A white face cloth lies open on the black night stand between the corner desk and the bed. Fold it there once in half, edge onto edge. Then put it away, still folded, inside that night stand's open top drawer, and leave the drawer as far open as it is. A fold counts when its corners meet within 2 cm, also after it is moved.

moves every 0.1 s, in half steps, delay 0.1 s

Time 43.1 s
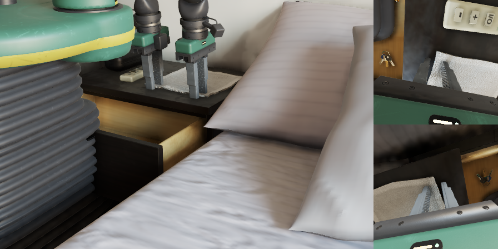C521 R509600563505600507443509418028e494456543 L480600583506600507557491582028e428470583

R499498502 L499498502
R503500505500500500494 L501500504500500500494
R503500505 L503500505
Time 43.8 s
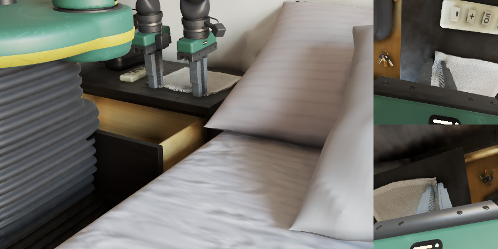C521 R511600564505600508443509418007e495456543 L481600585506600507557491582009e428471584

hold
hold
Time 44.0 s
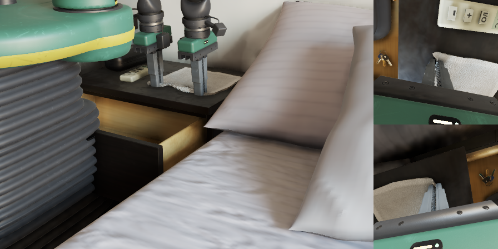C521 R511600565505600507443509418005e494456544 L482600585505600507557491582007e428471584

hold
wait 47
R507484512 L507486512
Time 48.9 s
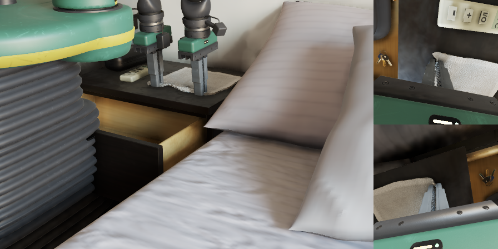C521 R511600565505600507443509418005e494457544 L482600585505600507557491582007e428471584

R517468526 L515468526
R526450539 L525450541500500500495
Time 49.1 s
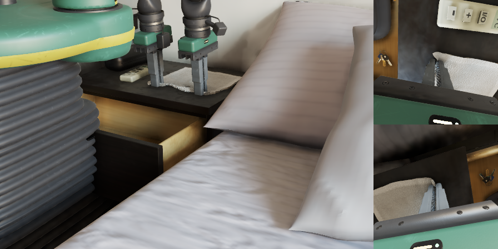C521 R511599566505600507443509418005e494456543 L482599586505600507557491582006e428471585

R531438549 L529440549
R535436557502498501500 L534438554
